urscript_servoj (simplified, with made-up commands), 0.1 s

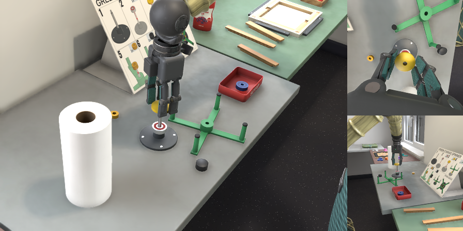R joints 133 25 53 111 -56 -66 11, 650 -22 117, 0 0 -100, -82 58 0, 47. Torso joints 401. Camera 299 802 779, 28 -74 -62, -90 -42 9
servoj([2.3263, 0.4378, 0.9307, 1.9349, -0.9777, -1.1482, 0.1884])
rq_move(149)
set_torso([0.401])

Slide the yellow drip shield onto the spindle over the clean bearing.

rq_move(162)
